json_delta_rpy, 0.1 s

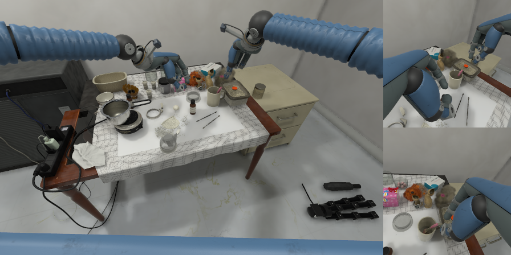R 935 -168 234, 8 25 -97, 96 -29 0, 4, tips 26 54 198, 29 96 200, 11 70 119, -18 65 106. L 823 42 222, -12 -56 -82, -98 22 0, 6, tips 29 -52 176, 32 -99 179, 10 -70 119, -18 -65 106. Camera 104 2 670, 70 1 -71, 2 -100 0

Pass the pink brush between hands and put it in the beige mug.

{"done": true}
